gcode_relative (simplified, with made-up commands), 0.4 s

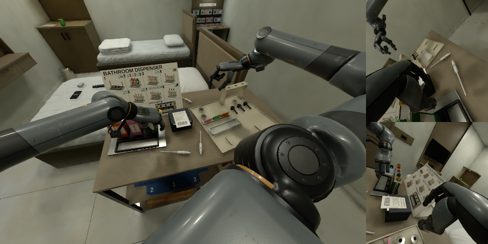R 431 -502 242, 16 30 -94, 82 48 29, 19, tips 17 22 124, 26 72 125, 6 44 75, -13 40 67. L 457 -165 140, 15 -16 -98, 39 92 -9, 19, tips 17 -21 124, 25 -69 125, 6 -44 75, -13 -40 66. Base. Head -38 48. Camera 112 -49 563, 53 -41 -74, -62 -79 0

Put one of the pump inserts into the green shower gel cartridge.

T1 G91 G1 X0.0 Y0.0 Z0.0 A0.0 B0.0 C0.0 S19.4
T2 G91 G1 X-71.6 Y-62.2 Z-39.2 A-3.5 B-3.7 C-0.6 S6.0
T2 M100 (thumb) 1.2 -8.2 -2.8
T2 M100 (index) -0.7 10.8 -3.1
T2 M100 (middle) 0.0 -0.2 -1.7
T2 M100 (ring) 0.1 0.0 -1.4
